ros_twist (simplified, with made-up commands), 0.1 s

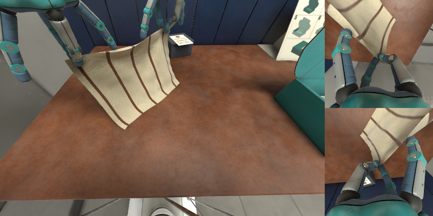R 517 -5 187, 11 11 -99, 68 72 16, 0, tips 0 -7 124, 76 0 122, 0 5 123, -76 0 122. L 346 159 187, 10 12 -99, -68 -72 -15, 0, tips 0 5 124, 75 0 122, 0 -8 123, -76 0 122. Base. Head 0 52. Camera 152 0 287, 61 0 -79, 0 -100 0

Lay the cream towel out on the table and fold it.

right_twist: {linear: {x: 0.050, y: 0.099, z: 0.067}, angular: {x: 0.14, y: -0.11, z: 0.24}}
right_gripper: {position: 0.000}
right_thumb: {thumb_x: 0.000, thumb_y: 0.000, thumb_z: 0.000}
right_index: {index_x: 0.000, index_y: 0.000, index_z: 0.000}
right_middle: {middle_x: 0.000, middle_y: 0.000, middle_z: 0.000}
right_ring: {ring_x: 0.000, ring_y: 0.000, ring_z: 0.000}
left_twist: {linear: {x: 0.021, y: 0.055, z: 0.065}, angular: {x: 0.11, y: -0.06, z: 0.16}}
left_gripper: {position: 0.000}
left_thumb: {thumb_x: 0.000, thumb_y: 0.000, thumb_z: 0.000}
left_index: {index_x: 0.000, index_y: 0.000, index_z: 0.000}
left_middle: {middle_x: 0.000, middle_y: 0.000, middle_z: 0.000}
left_ring: {ring_x: 0.000, ring_y: 0.000, ring_z: 0.000}
cmd_vel: {linear: {x: 0.000, y: 0.000}, angular: {z: 0.00}}
head: {pan: 0.00, tilt: 0.00}
